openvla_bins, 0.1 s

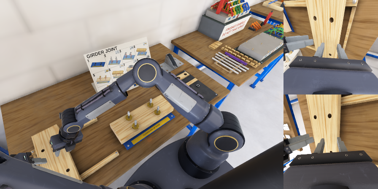R -344 248 664, -43 70 57, 68 -15 71, 42. L -426 291 622, 24 33 91, -77 63 -2, 42. Base. Camera 760, 3 -65 -76

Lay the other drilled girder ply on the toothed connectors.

127 133 134 128 128 128 97 128 133 134 128 128 128 97 128 128 128
